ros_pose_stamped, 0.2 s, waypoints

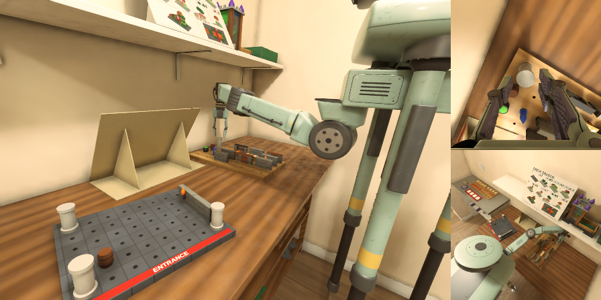R 786 -389 102, 0 0 -100, -94 -35 0, 44. Base. Camera 254 662 355, 41 -87 -28, -90 -44 6
pose: {position: {x: 0.7862, y: -0.3893, z: 0.1024}, orientation: {x: 0.820, y: -0.572, z: 0.000, w: 0.001}}
gripper: {position: 0.0441}
base: {forward: 0.0000, left: 0.0000, turn_left: 0.000}

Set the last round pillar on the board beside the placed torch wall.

pose: {position: {x: 0.7870, y: -0.3877, z: 0.1027}, orientation: {x: 0.821, y: -0.572, z: 0.001, w: 0.001}}
base: {forward: -0.0003, left: -0.0007, turn_left: -0.001}
